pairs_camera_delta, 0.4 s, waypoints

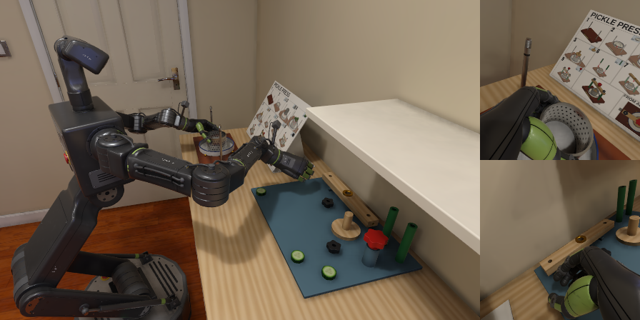R 237 28 1061, 48 25 84, 78 32 -54, 19, tips 15 30 125, 21 64 125, 4 64 125, -13 64 121, -28 66 109. L -114 -106 1295, 75 66 4, -35 46 -81, 87, tips 14 5 124, 21 -97 126, 4 -97 126, -13 -94 122, -28 -93 108. Base. Camera 637, -1 -87 -50

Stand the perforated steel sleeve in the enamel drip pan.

R: position x=+0 y=+0 z=+0 grip=+1 thumb thumb_x=+0 thumb_y=-1 thumb_z=-1 index index_x=+0 index_y=+0 index_z=+0 middle middle_x=+0 middle_y=+0 middle_z=+0 little little_x=+0 little_y=-1 little_z=+0 | L: position x=-1 y=-20 z=-12 grip=+9 thumb thumb_x=+1 thumb_y=+9 thumb_z=-1 index index_x=+0 index_y=-8 index_z=-1 middle middle_x=+0 middle_y=-9 middle_z=+0 ring ring_x=+0 ring_y=-11 ring_z=+0 little little_x=+0 little_y=-14 little_z=-7 | base forward=+0 left=+0 turn_left=+0.0
